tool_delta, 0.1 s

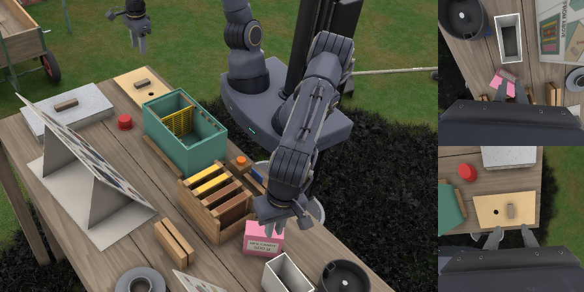R -242 866 1345, 0 100 0, -61 0 79, 45. L 167 870 597, -1 100 1, -94 0 -35, 16. Base. Camera 1049, 3 71 71, 100 -4 0

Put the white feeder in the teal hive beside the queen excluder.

R500500500 L554493503500501486500 B500500500
